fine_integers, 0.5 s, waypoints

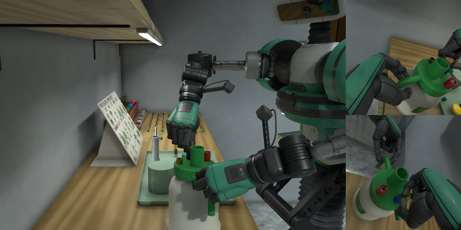R 443 88 211, 0 0 -100, 48 87 0, 0, tips 18 36 104, 19 53 106, 6 44 67, -10 41 60, -22 40 54. L 417 211 180, 1 -81 -59, -100 -7 7, 21, tips 15 -29 124, 24 -65 125, 6 -65 125, -10 -41 66, -22 -39 60. Base. Camera 622 859 474, -17 -96 -20, -98 17 1
44255,8821,21061,7860,30417,27,0,1760,3645,10427,1942,5339,10579,645,4431,6712,-1010,4145,5992,-2181,4003,5444,41651,21131,18004,17317,-15639,8062,2087,1495,-2933,12427,2374,-6520,12548,650,-6520,12509,-1031,-4057,6599,-2177,-3880,5954,0,0,0

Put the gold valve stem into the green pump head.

44304,8640,20922,7864,30444,-148,0,1839,3632,10443,1936,5220,10575,648,4431,6727,-1018,4232,5937,-2091,4028,5380,41762,21136,17963,17312,-15631,8050,2021,1494,-2944,12428,2374,-6420,12548,647,-6523,12505,-1034,-4062,6603,-2151,-3873,5954,2,10,2
